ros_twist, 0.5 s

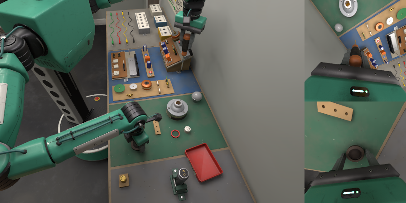R 554 -304 822, 0 -1 -100, 80 -61 0, 65. L 643 86 1073, 0 1 -100, -98 21 1, 29. Base. Camera 709 -579 1497, -19 59 -78, 95 32 0

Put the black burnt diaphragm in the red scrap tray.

right_twist: {linear: {x: -0.001, y: 0.000, z: 0.000}, angular: {x: 0.00, y: 0.00, z: 0.00}}
right_gripper: {position: 0.055}
left_twist: {linear: {x: 0.000, y: 0.000, z: 0.000}, angular: {x: 0.00, y: 0.00, z: 0.00}}
left_gripper: {position: 0.000}
cmd_vel: {linear: {x: 0.000, y: 0.000}, angular: {z: 0.000}}
